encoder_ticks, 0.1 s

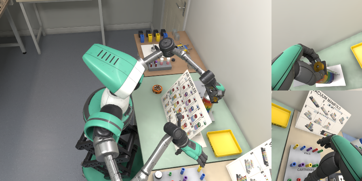R joints 87 60 -46 122 -110 101 -129, 474 -213 248, 0 0 -100, 100 0 0, 96, tips 15 -12 123, 21 106 124, 4 106 125, -13 107 122, -28 104 102. L joints 132 41 -112 94 77 -86 84, 593 216 218, -1 1 -100, -82 -58 0, 21, tips 19 -29 124, 23 -66 125, 6 -64 124, -10 -41 57, -22 -41 52. Torso joints 217. Base. Camera 336 -745 1188, -16 67 -72, 97 25 2
3033,2728,1526,3434,798,3195,581,96,15,-12,123,21,106,124,4,106,125,-13,107,122,-28,104,102,3549,2513,778,3114,2929,1067,3008,21,19,-29,124,23,-66,125,6,-64,124,-10,-41,57,-22,-41,52,217,0,0,2048

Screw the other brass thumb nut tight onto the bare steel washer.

3033,2729,1525,3434,798,3194,580,96,15,-12,123,21,106,124,4,106,125,-13,107,122,-28,104,102,3547,2520,780,3120,2928,1079,2992,6,15,-50,117,22,-54,121,6,-55,121,-10,-41,58,-21,-42,51,217,0,0,2048
